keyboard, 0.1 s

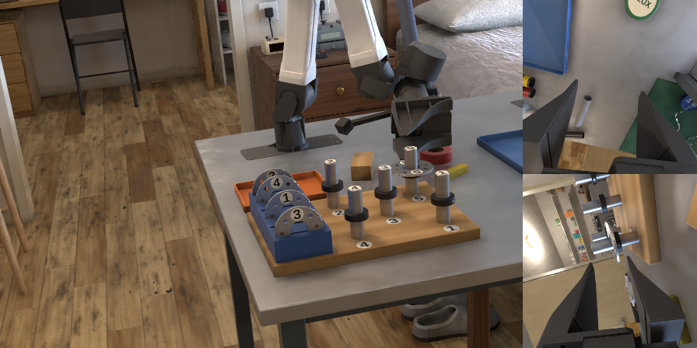R 188 433 1241, -1 19 -98, 0 98 19, 41. L 593 383 1319, -7 100 0, 97 7 24, 75. Camera 509, -4 35 94, 99 10 0

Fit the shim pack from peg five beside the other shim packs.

R> r1
